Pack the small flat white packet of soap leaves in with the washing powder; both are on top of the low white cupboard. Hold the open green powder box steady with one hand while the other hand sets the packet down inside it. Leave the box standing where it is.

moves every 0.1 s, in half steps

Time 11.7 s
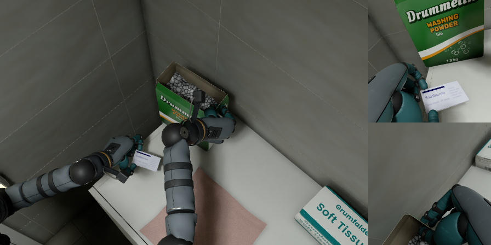C563 R517736379506559581593525475005t515532624i521551626m504553625r487550623l472549609e488707279 L458772360533594504467516407024t516480607i516426608m506456565r490458558l478459552e372755321

L520450517519526513500
L520450517519526513500e522468552
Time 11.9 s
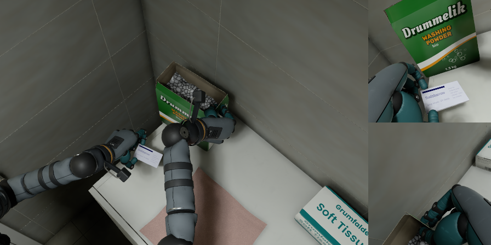C563 R517736379506559581593525475005t515532624i521551626m504553625r487550622l472549609e488707279 L460766362529595508457520412024t516480607i516426608m506456565r490458558l478459552e374752327

L520450517519528513500
L520450517517528514500
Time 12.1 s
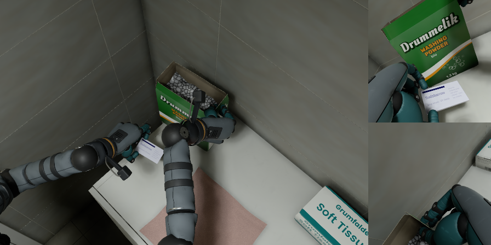C563 R517736379506559581593525475005t515532624i521551626m504553625r487550622l472549609e488707279 L462762364526596511449523417024t516480607i516426608m506456565r490458558l478459552e376748332

L520450517517528514500
L520450517519528513500
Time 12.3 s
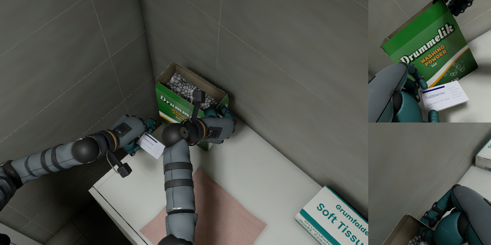C563 R517736379506559581593525475005t515532624i521551626m504553625r487550622l472549609e488707279 L465755367520597516437525427024t516480607i516426608m506456565r490458558l478459552e378745337

L520450517519528513500
L520450517519526513500t500496499i501504499l500500501
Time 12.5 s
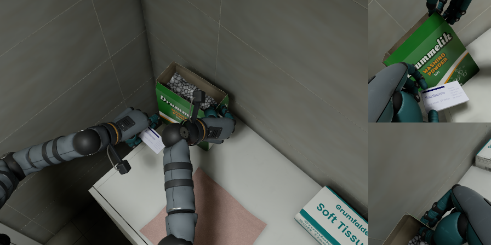C563 R517736379506559581593525475005t515532624i521551626m504553625r487550622l472549609e488707279 L467750369517596520428526436024t516480607i516426608m506456565r490458558l478459552e381741341

Rt499512497r502494497 L520450517519526513500t500497499
L520450517519528513500t500496499
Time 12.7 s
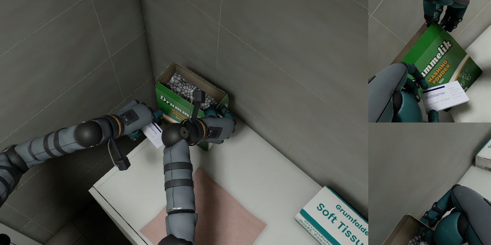C563 R517736379506559581593525475005t515532624i521551626m504553625r487550622l472549609e488707279 L469745372514596526420526446024t516480607i517427608m506456565r490458558l478459553e383737344

L518450516519528513500t500495499i501505499m500500499r500499499l500500499
R497498497 L518450516519528513500t500494498i501506498
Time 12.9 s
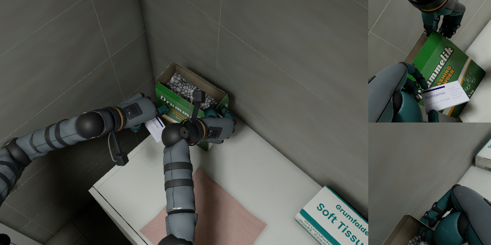C563 R517736379506559581593525475005t515532624i521551626m504553625r487550622l472549609e488707279 L470741374512595530415526454024t516480607i517427608m506456565r490458558l478459553e386732347

L518450516519528513500t500493498i501507498m500499498r500499498
L520450517519528513500
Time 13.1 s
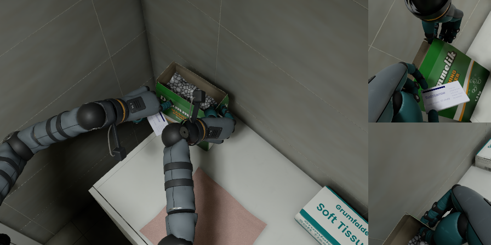C563 R517736379506559581593525475005t515532624i521551626m504553625r487550622l472549609e488707279 L473734377510593536408523468024t516480607i517427608m506455564r490457557l478459552e388728350

L518452516519528513500t500492498i500508498l501500499
L518452516519526513500
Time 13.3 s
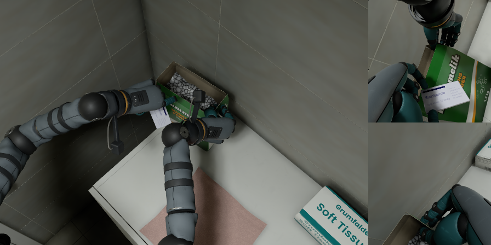C563 R517736379506559581593525475005t515532624i521551626m504553625r487550622l472549609e488707279 L475730379510591540405521477025t516480607i517427608m506455563r490457556l478459551e391724351

L518450516519526513500i501508497
L518452516519528513500
